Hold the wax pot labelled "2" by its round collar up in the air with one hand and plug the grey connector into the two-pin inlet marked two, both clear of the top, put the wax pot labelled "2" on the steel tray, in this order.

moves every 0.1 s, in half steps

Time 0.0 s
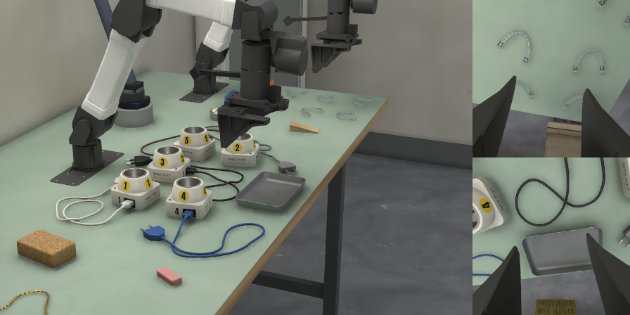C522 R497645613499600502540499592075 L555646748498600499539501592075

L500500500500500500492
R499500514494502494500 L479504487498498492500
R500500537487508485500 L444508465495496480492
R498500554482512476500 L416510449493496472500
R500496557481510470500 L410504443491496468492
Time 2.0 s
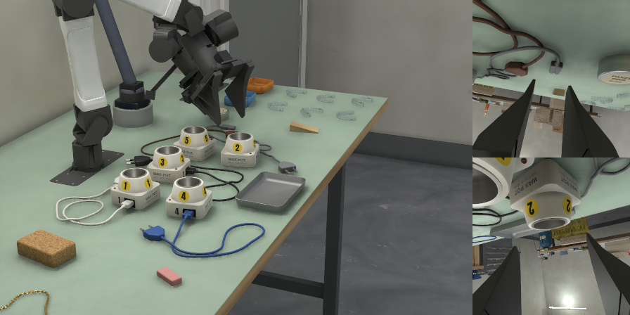C522 R497649657554568451567500575075 L486658705568571480527501596035

R501508502 L496500497501500497500
hold
R505522493500500500500 L520512498502496495500
R512540477505500502500 L551534501502490492500
R516556471 L559550503503488494500
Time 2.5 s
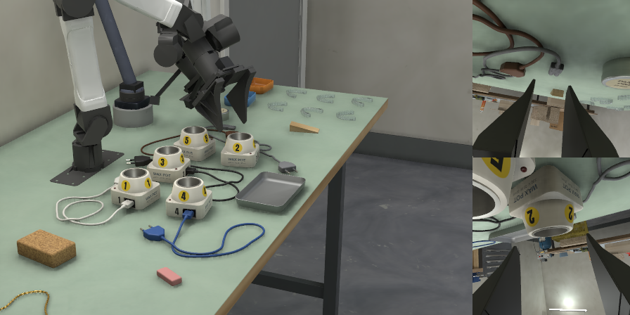C522 R498653655554569452567499575075 L491662705570569483523500597035

R521558472 L545550507
R519550480501498502500 L525540504504498500500
R513538486 L515530503503500501500
R506528490 L511524503
R503522494 L505520504
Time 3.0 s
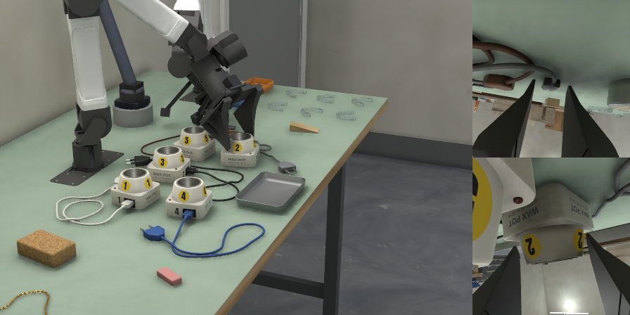C522 R502661651555569453566498575075 L495668705570569485521500598035

L503516505
hold
hold
R499510498499500503460 L503512505504500503465
R499510498499500503460
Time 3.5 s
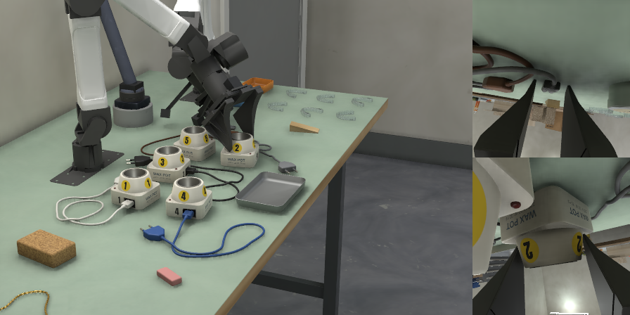C522 R502662651555569453566498575067 L495669704570569485522500598023

R496510497499500503460 L503512505
R496510497499500503490
R497510495500500504490
R497510495500500504490
R496510497
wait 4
R508474514501492497500 L509482504501516502500
R518440529501484490500 L516454505499532503500
R524422535503480489500 L522440506497540502500
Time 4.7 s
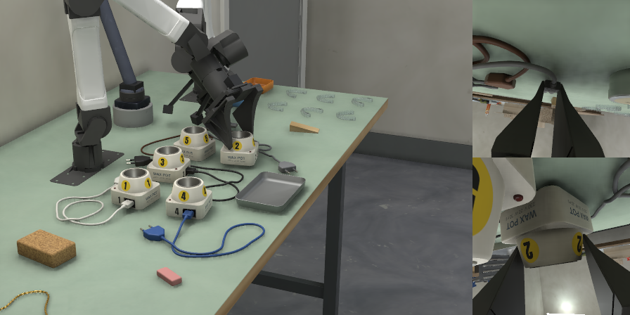C522 R502659653556569455563499578067 L497665705568570479531498595016

R526420538504478486500 L524448502497540502500
R527430540504478486500 L525464504498540501500
R526440538503478485500 L527476508498540501500
R523452537502478487500 L528482509497542499500
R521458537502478487500 L531486510497542499500
